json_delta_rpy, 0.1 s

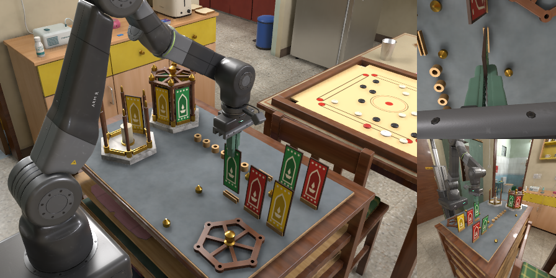R 537 -87 181, 0 0 -100, -100 -3 0, 3. Base. Camera -136 -717 830, 57 61 -55, 74 -68 0

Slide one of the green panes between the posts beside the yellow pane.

{"arm": {"position": {"x": -1.4, "y": 6.1, "z": 21.7}, "rotation": {"roll": 0.0, "pitch": 0.0, "yaw": 3.4}, "grip": 0.00}}
